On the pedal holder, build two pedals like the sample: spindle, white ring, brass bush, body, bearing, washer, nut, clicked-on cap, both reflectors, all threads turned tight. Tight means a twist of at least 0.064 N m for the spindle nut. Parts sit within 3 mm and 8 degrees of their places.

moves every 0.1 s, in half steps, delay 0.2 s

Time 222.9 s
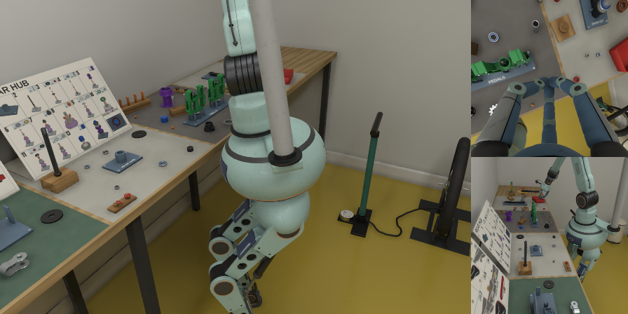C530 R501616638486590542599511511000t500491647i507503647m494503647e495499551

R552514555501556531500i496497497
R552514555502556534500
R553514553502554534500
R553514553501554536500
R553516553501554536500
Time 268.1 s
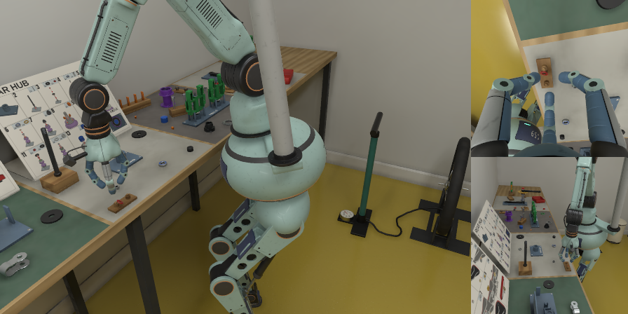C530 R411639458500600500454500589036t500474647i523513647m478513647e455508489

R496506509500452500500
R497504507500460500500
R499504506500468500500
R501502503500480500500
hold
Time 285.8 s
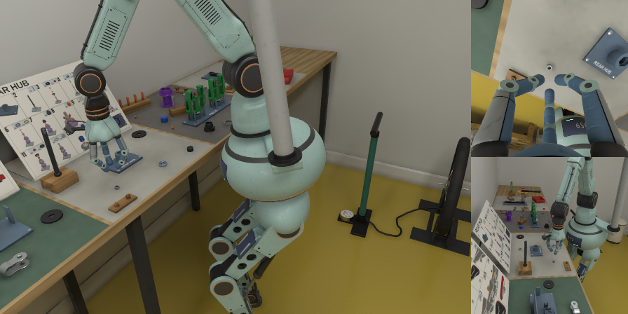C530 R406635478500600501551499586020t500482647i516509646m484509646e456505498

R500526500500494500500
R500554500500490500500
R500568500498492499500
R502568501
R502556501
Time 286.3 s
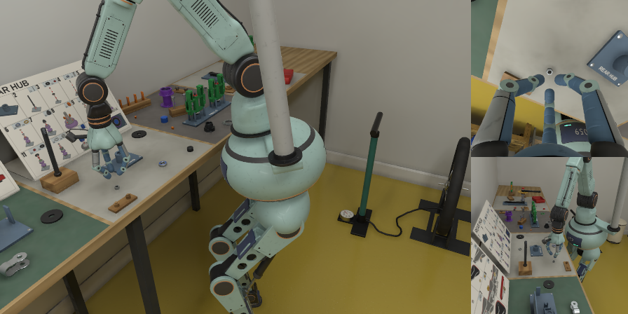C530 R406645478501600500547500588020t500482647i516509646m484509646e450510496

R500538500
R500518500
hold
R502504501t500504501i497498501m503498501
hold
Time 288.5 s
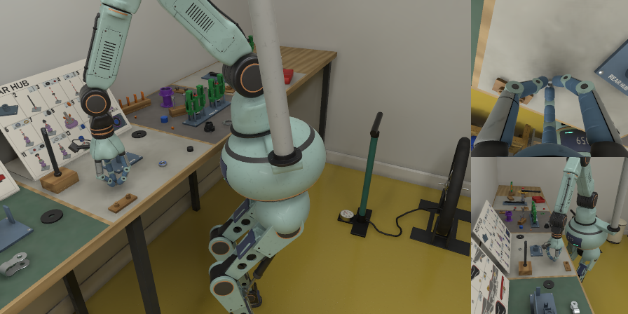C530 R406645478500600500547500589009t500489646i512507646m489507646e451508497

R504414563
R505436593
R509460610498498499500
R514474617497498501500
R518480618
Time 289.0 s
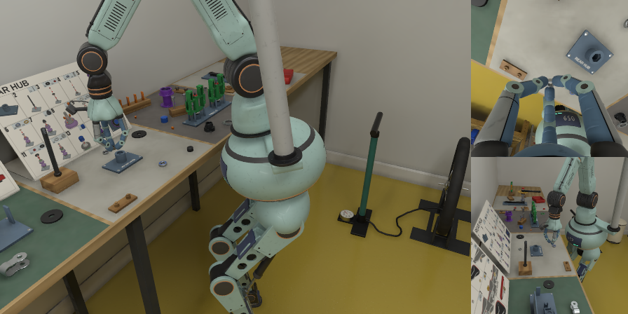C530 R407623493500600499546501589009t500489646i512507646m489507646e468498507

R525484617
R528486616500498500500
R531486618
R536484618500498500500
R541484616499498502500
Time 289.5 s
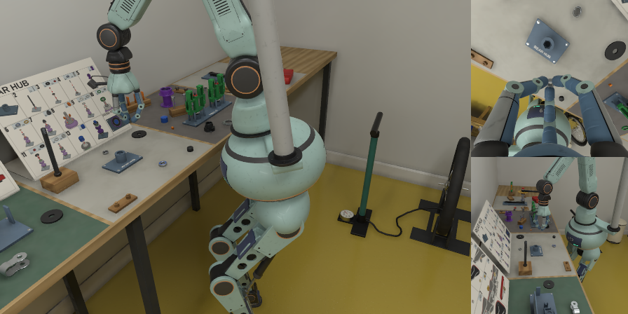C530 R414617524499600496544504590009t500489646i512507646m489507646e476495514

R545486611
R550486611500500500500m506495497
R551486609500498500500
R557492610500498500500
R562498608500498500500
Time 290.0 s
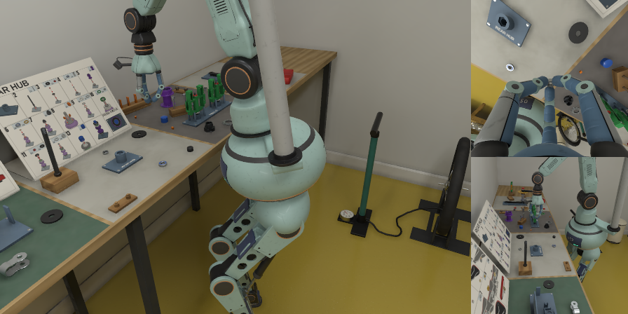C530 R426613554497600494543507590009t500489646i512507646m489506646e480494519

R565504603
R568508600501498498500
R570514596498498499500
R567518588
R559518573
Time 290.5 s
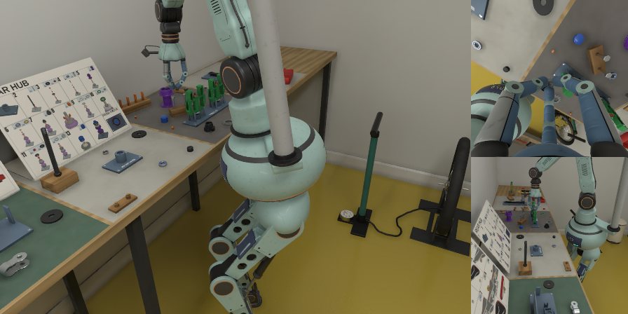C530 R443613582496600493541508591009t500489646i512507646m489506646e478496530

R544514551
R524508529
hold
Ri495496498m507497497
hold
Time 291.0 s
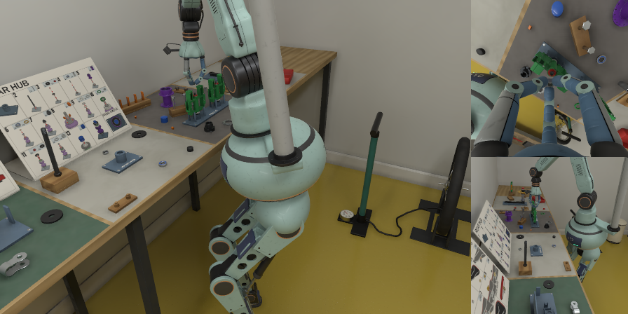C530 R455616596496600492541509591009t500489646i512507646m489506646e478498538

R500502500
R500518500
R501534498
R501538498
R500532500
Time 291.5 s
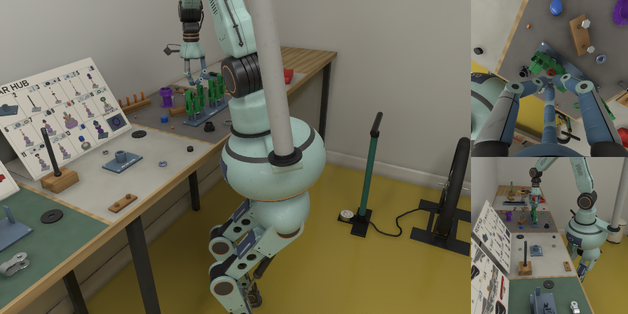C530 R455618596497600492541508591009t500489646i512506647m490507647e477499540

R500524500
R500516500
R500508500499500502500
R500506500
Rm505496496
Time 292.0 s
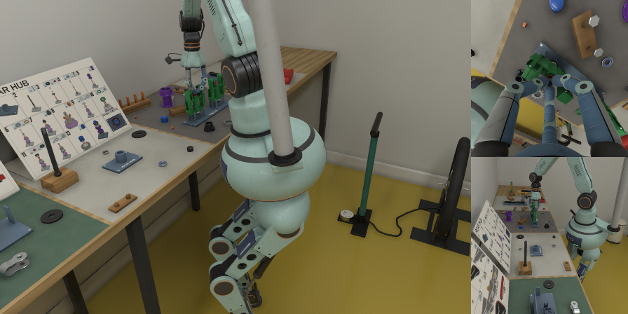C530 R455625596496600492541508591008t500489646i512506646m490506646e476500544

hold
Rt500503499i496498498m504497498
R501506503t500501500i499499500m501499500
Rt500499500i501500500m499501501
R501506503t500497500i503502500m498502500
R501500503t500496500i503502500m497502500
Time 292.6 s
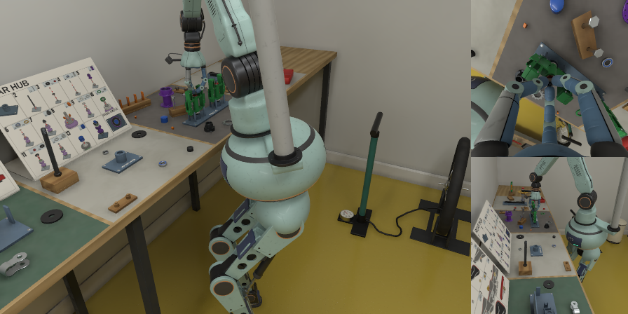C530 R455625596496600492541509591009t500489646i512506647m489507646e476500544

R501474503i503502500
R501448503501498498500t500499500i496498500m503497500
R510442511503484499500i495498500m503497500
R521450525504470500500t500499500m504497500
R531462538507458499500t500499500i495498500m504498500
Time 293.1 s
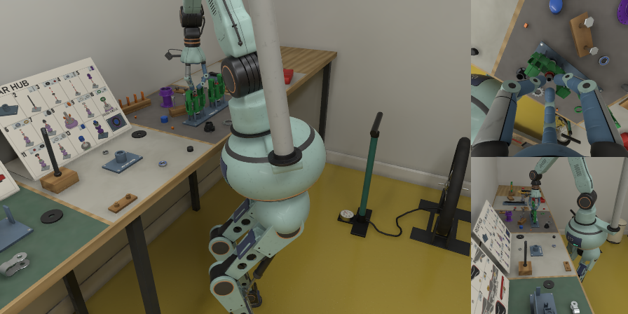C530 R455618597496600492539508592013t500485646i513507647m488507647e478498539

R535472547508450497500i495497500m504498500
R540482552508442497500i495497500m504498500
R543490555508436497500i495497500m504497500
R544496558509434495500t500502499i496498497m503498498
R546498559508434493500t500508497i490495493m510495494
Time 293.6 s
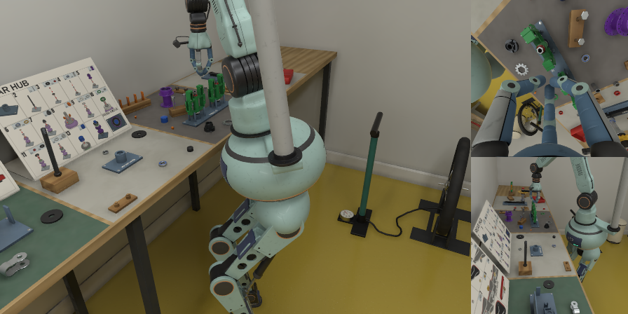C530 R465609609500600498495502600005t500484646i507504647m493504647e481498541

R544498558508436493500t500504500i497499499m503499499
R545500556508436493500t500502501
R546500557507434490500t500502502
R546500557505434489500t500504501
R544500558505434489500t500505500
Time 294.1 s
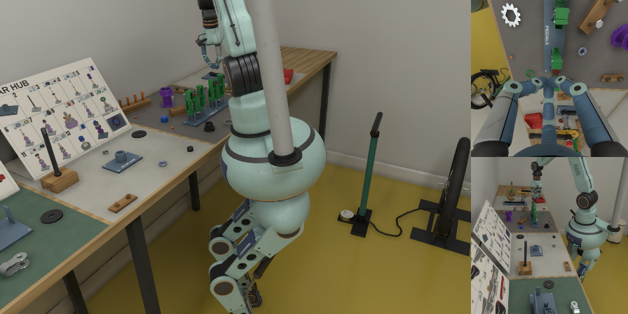C530 R478609625505600506438498578001t500488646i506502647m493502647e483500549

R544502558504436486500t500506499
R546504559505436485500t500505497i493496496m507497496
R546508559505434485500m508496496
R545516556503436484500i493496496
R545524556501436483500t500504498
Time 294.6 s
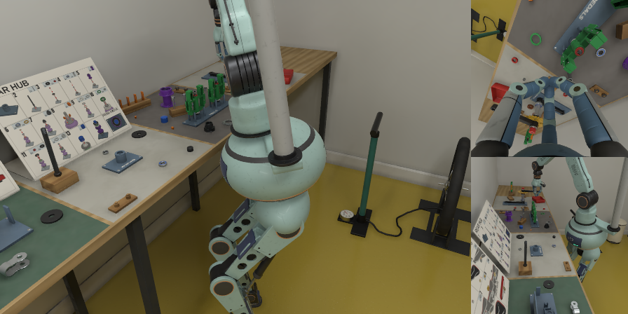C530 R490609641510598514404506528000t500492647i506503648m493503647e487504558

R546528559501436483500
R544530558500436480500
R545530556500436480500m506497496
R545532556500438480500
R545536556499440478500
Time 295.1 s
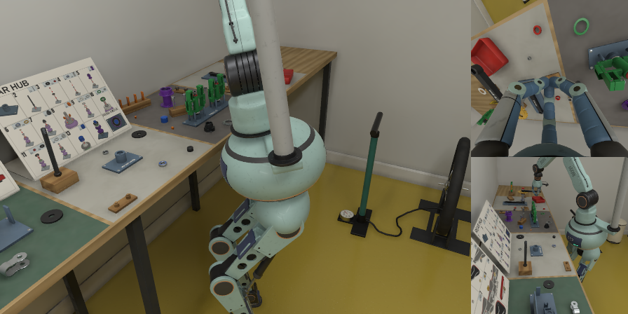C530 R503616657515596522407522469000t500491647i506503648m494503647e490511570

R541542554499442478500i494497496m506497497
R537548548500448480500
R531552538499458484500
R521552525499472488500
R511550514501484494500
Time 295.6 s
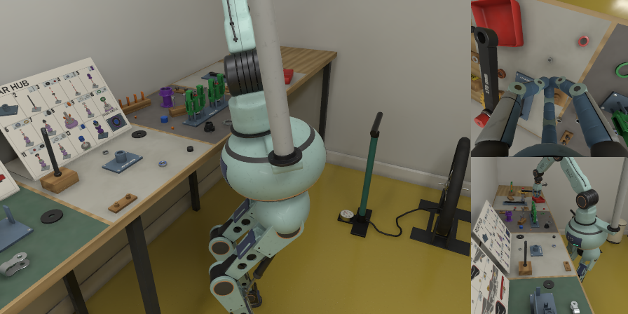C530 R514627671519594530440535428000t500491647i506503647m494503647e495521582

R504530506502494496500
R500510500501498498500
Ri495496497
Rm505497497
R501502503
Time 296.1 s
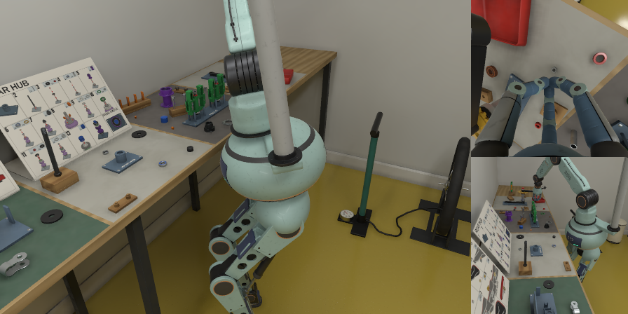C530 R516635674520593531450537422000t500491647i506503647m494503647e495525585

R508522515i495497497
R516546527
R519560535
R519562535
R513552524
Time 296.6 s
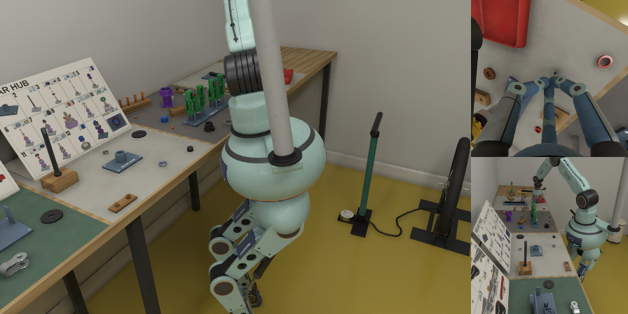C530 R519642678520593531450537422000t500491647i506503647m494503647e497533591

R507536510
R498520495
R492506483
R491500481
R491500482
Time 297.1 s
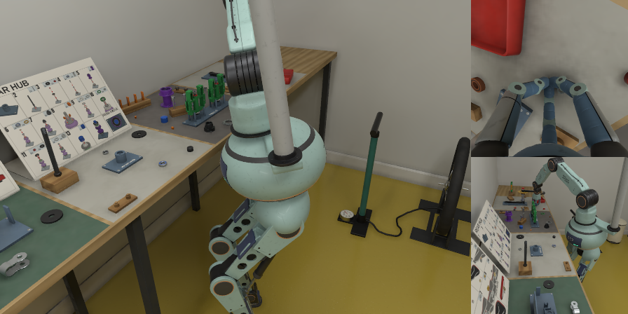C530 R521652681520593531450537422000t500491647i506503647m494503647e498539594

R491500482
R492498483
R497488492
R501478503
R503484503
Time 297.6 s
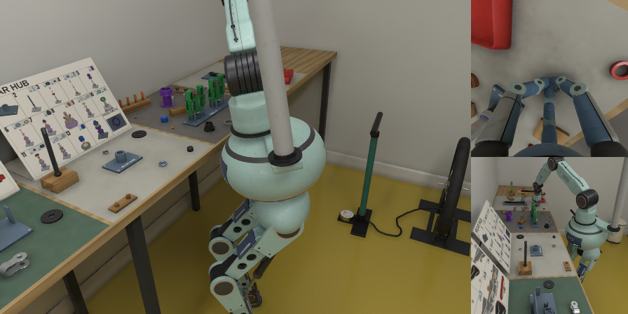C530 R518652676520593531450538422000t500491647i506503647m494503647e496536592

Rm504497497
hold
Ri496497497
R500496500
R500476500
R500450500
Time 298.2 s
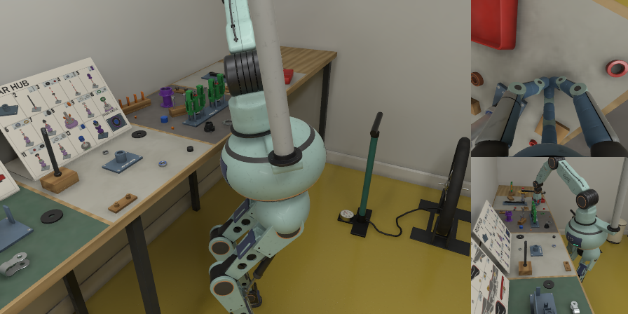C530 R519649677520593531450537422000t500491647i506503647m493503647e497534592

R500424500
R500414500499502502500
R498438499497510507500t500501499i500499498m501499498
R497474497491520514500t500495500i507503500m494503500
R497492497484528519500t500491500i511506500m489506500
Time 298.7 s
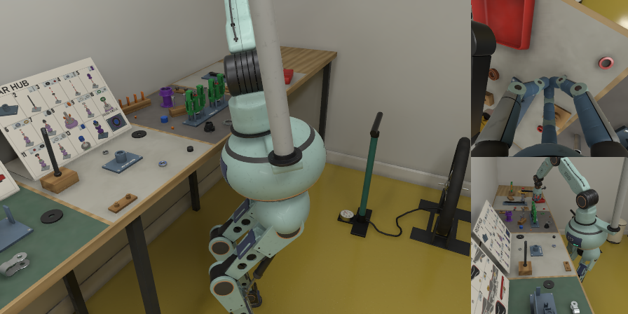C530 R518632676520593531449537422000t500492647i506503647m493503647e497526586

R496498494481534522500
R494500493481538522500
R495502491479540521500t500498500i502502500m498502500
R496506494481536518500
R496510494483530514500
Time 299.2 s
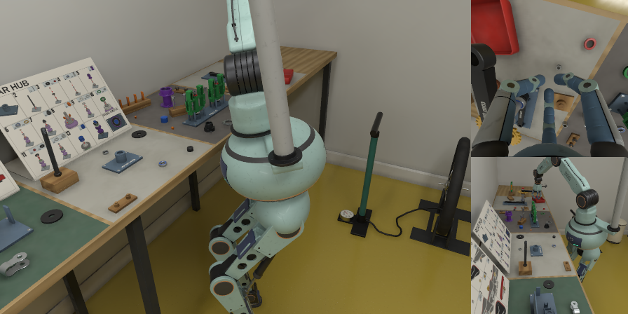C530 R517630674508599513423515438021t500483647i517509647m483509646e501531590

R497518497489520510500i499500500
R499524497493512506500
R501518498i499500500m501500500
hold
hold
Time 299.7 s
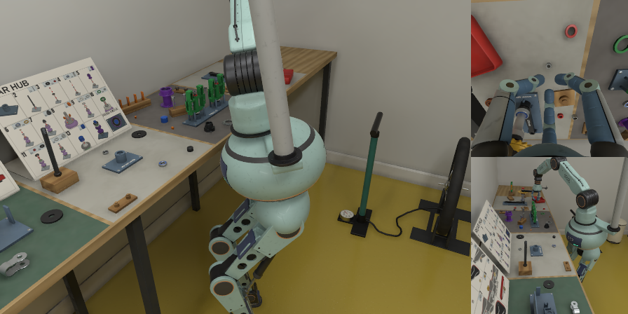C530 R516635673500600500411500455021t500482647i516509646m483509646e504538594

hold
R501526503500498500500
R502552505
R502566505500498500500
R500566504
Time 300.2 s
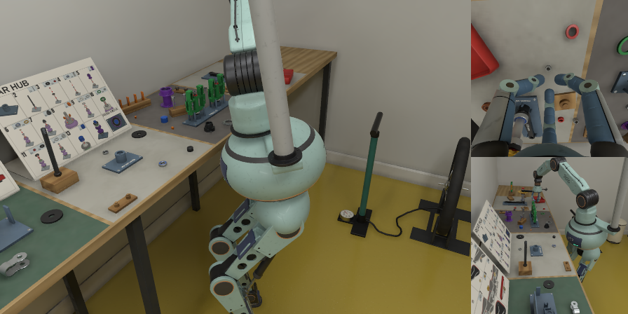C530 R516641673500600500411500454020t500482647i516509646m484509646e504541596

R500556500
R500540500
R500520500
hold
hold
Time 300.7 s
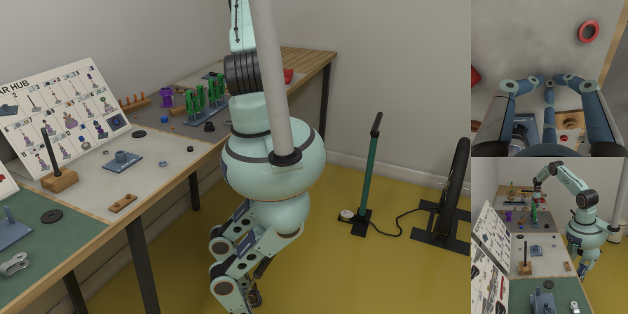C530 R516653674500600500412500453020t500483646i516509646m484509646e505548599

Rt500504500i496498500m504498500
hold
Rt500504500
Rt500504500i496498500m504498500
Rt500504500i496498500m504498500
Rt500504500m504498500
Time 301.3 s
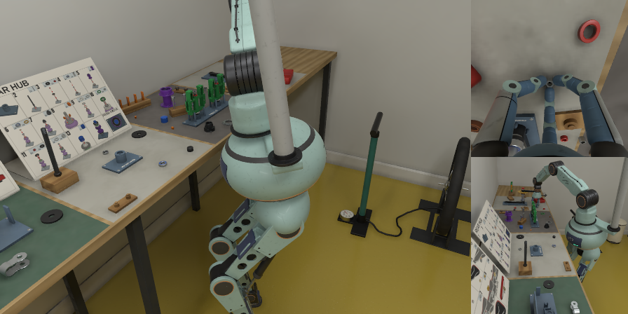C530 R516653674500600500412500453012t500486646i513507646m488507646e505548599

Rt500502499i497498498m503498498
Rt500504497i494496496m506496496
hold
Ri495497497m505497497
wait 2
R499500497
R499494497
R500472500
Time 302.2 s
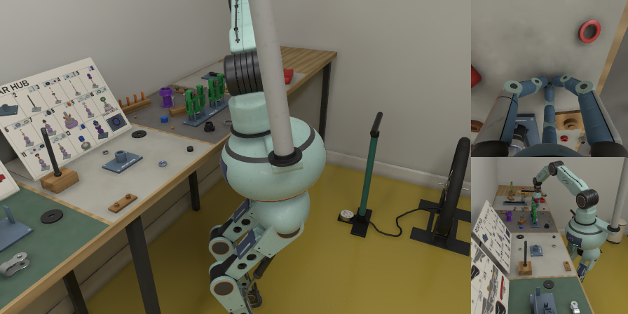C530 R516653674500600500412500453009t500488646i511506646m489506646e504548599

R500446500
R500418500
R497398497500498500500
R482396481500492500500
R465404462501484498500
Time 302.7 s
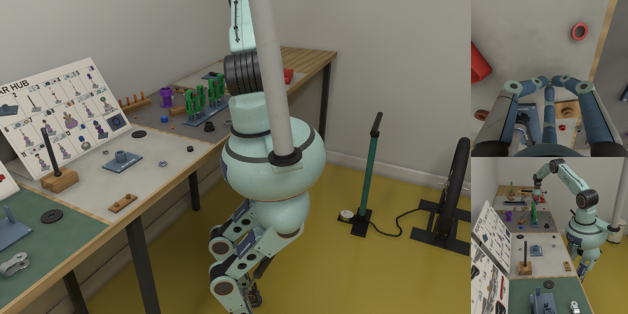C530 R516639674500600500412500453009t500488646i511506646m489506646e504539595

R445420442501476498500
R434436428503470499500
R427454420503466497500
R422468415502464496500
R421478413502464496500
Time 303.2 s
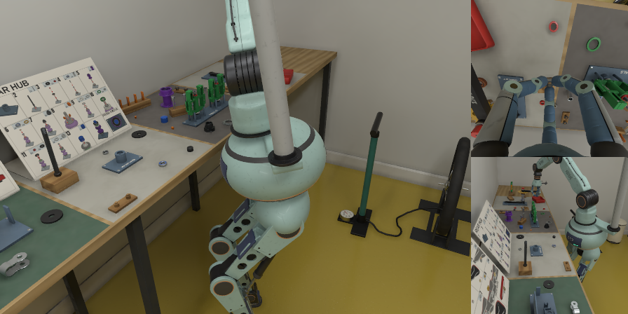C530 R503617660501600503423503436009t500488646i511506646m489506646e494517577

R421484413502464496500
R422498415502466496500
R425510419501468498500
R440514435501474498500
R456510453501480498500
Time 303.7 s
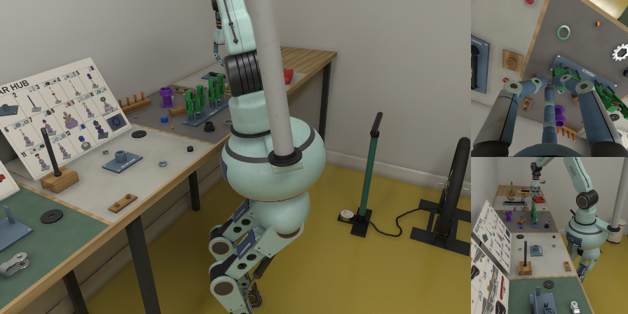C530 R482614636503600507448508415009t500488646i511506646m489506646e484504558

R478506476
R494502493
hold
R500500500500498500500
R500500500
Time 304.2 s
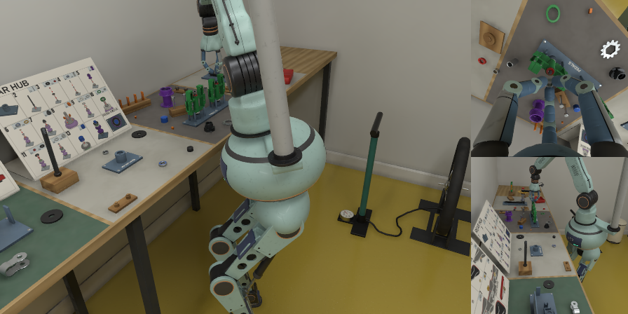C530 R474615628504600508459509409009t500488646i511506646m489506646e481503553

hold
R502504501
R499518502
R499534502
R499538502
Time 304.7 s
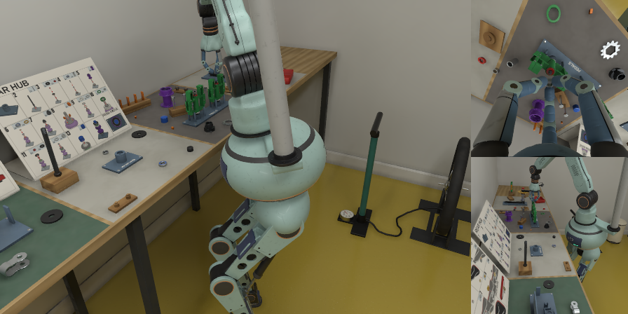C530 R474616628504600508459509409009t500488646i511506646m489506646e481503554

R499532502
R500524500
R501518498
hold
R500504500
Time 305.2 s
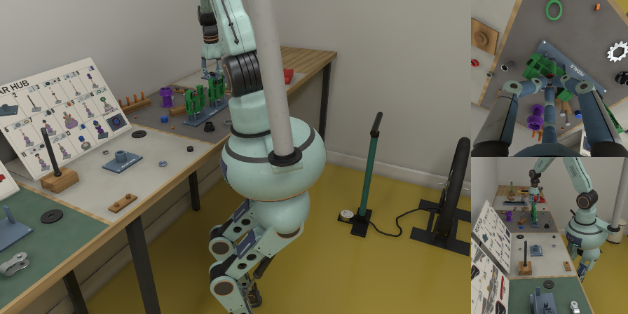C530 R474625628504600508459509409008t500488646i511506646m490506646e480506558

hold
hold
R499504497t500502499i497498498m503498498
Rt500501500i499499500m501499500
R499504497t500499500i501501500m499501500
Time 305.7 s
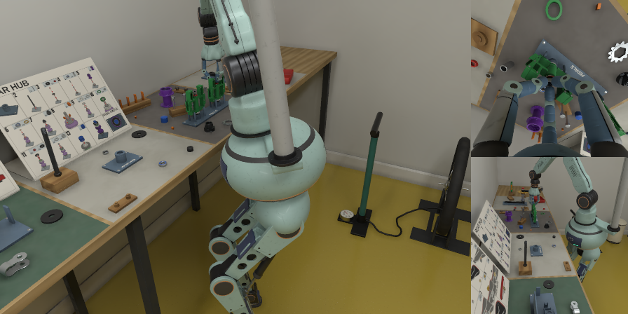C530 R474625628504600508459509409008t500488646i511506646m490506645e480506558

R498500499t500498500i502502500m498502500
R500478500t500498500i502501500
R500454500497500501500
R501448503491500505500m499500500
R502460505483500508500t500498500i501501500m498500500
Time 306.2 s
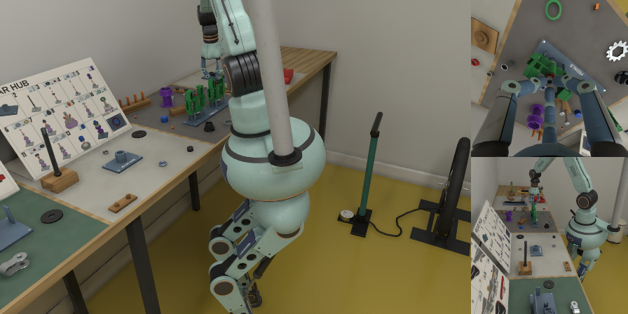C530 R474620628504600508459509409013t500486646i513507646m488508645e481504555

R502478505i501501501m498501501
Rt500498501i501501501m498501501
Ri501501501
hold
hold
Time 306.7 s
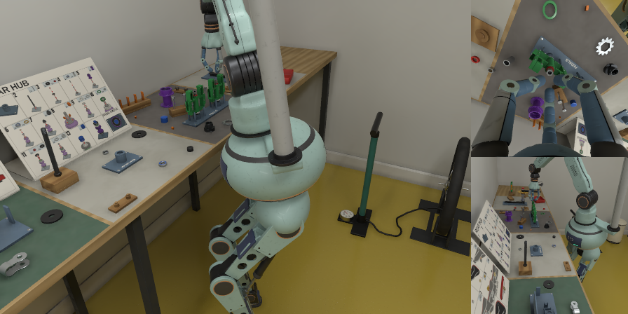C530 R474614628500600501459501409017t500483647i514508647m486508646e482504556

Rt500509500i500500502m500500502
Rt500524497i497500503m500499505
Rt500540490i500504508m495502508
Rt500539485i499504506m499500506
Rt500527486i499502504m502499504
